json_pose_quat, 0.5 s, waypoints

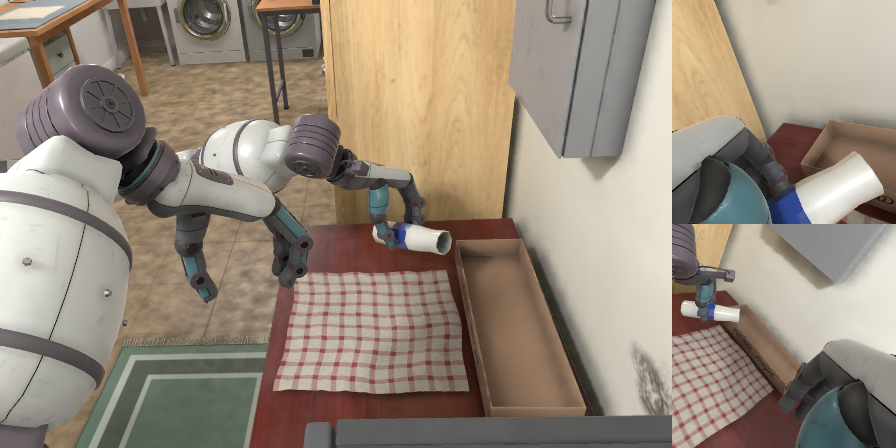R 623 -278 298, 0 0 -100, 100 0 0, 68, tips 22 16 154, 30 103 155, 6 105 155. L 958 -7 102, 18 -24 -95, -90 -42 -6, 41, tips 22 -27 153, 30 -87 154, 6 -88 154. Base. Camera 563 -822 703, 26 80 -54, 94 -35 -6
{"right": {"position": [0.623, -0.278, 0.298], "rotation": [0.000, -0.707, -0.707, 0.000], "gripper": 0.068, "thumb": [0.022, 0.016, 0.154], "index": [0.030, 0.103, 0.155], "middle": [0.006, 0.105, 0.155]}, "left": {"position": [0.958, -0.007, 0.102], "rotation": [0.054, 0.832, -0.534, 0.140], "gripper": 0.041, "thumb": [0.022, -0.027, 0.153], "index": [0.030, -0.087, 0.154], "middle": [0.006, -0.088, 0.154]}, "base": [0.000, 0.000, 0.000]}

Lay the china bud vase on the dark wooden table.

{"right": {"gripper": 0.064, "thumb": [0.022, 0.015, 0.153], "index": [0.030, 0.101, 0.154], "middle": [0.006, 0.101, 0.154]}, "left": {"position": [0.857, -0.047, 0.088], "rotation": [0.022, 0.664, -0.746, 0.052], "gripper": 0.026, "thumb": [0.024, -0.050, 0.148], "index": [0.030, -0.072, 0.151], "middle": [0.006, -0.078, 0.152]}}
